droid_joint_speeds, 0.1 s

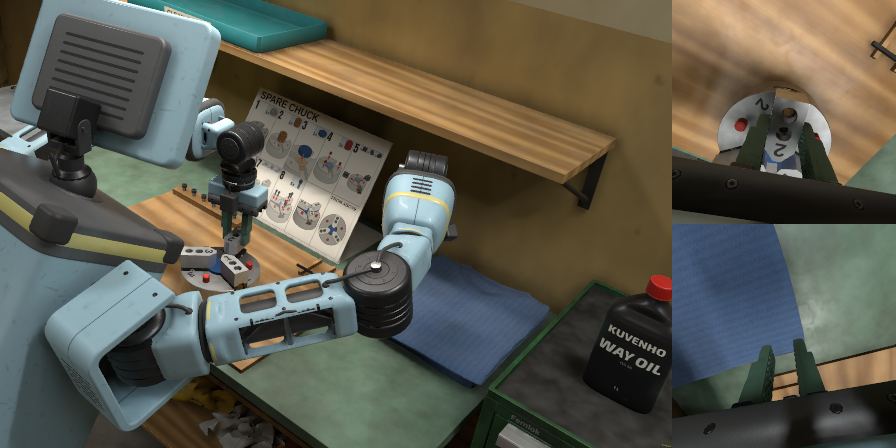R joints 138 43 -95 73 -80 100 -59, 601 -337 162, 0 -1 -100, -100 3 0, 22. L joints 136 14 -94 92 105 -90 95, 487 7 118, 0 0 -100, 30 -95 0, 31. Torso joints 353. Base. Camera -377 -901 893, 69 52 -50, 65 -75 11

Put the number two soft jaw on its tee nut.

[0.00, 0.01, 0.00, 0.01, 0.00, 0.00, 0.00, 0.80, -0.03, 0.01, -0.01, 0.11, -0.03, 0.04, 0.09, 1.00, 0.000, 0.000, 0.000, 0.00]
